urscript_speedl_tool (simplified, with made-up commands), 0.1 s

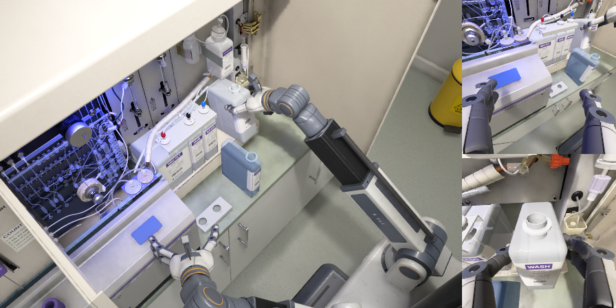R 11 952 837, -56 61 56, 70 -1 71, 66, tips 0 -43 145, 12 40 147, -12 40 146. L -121 913 377, -25 55 80, 96 5 27, 126, tips 0 75 145, 12 -74 147, -12 -74 147. Camera 1208, -1 83 56, 100 1 0

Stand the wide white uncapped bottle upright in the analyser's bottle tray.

right: speedl(in_tool([0.012, 0.007, 0.070, 0.02, 0.32, 0.02]), a=5)
right: rq_move(151)
right: set_thumb([0.000, 0.000, 0.000])
right: set_index([0.000, 0.000, 0.000])
right: set_middle([0.000, 0.000, 0.000])
left: speedl(in_tool([0.000, 0.000, 0.000, 0.00, 0.00, 0.00]), a=5)
left: rq_move(0)
left: set_thumb([0.000, 0.000, 0.000])
left: set_index([0.000, 0.000, 0.000])
left: set_middle([0.000, 0.000, 0.000])
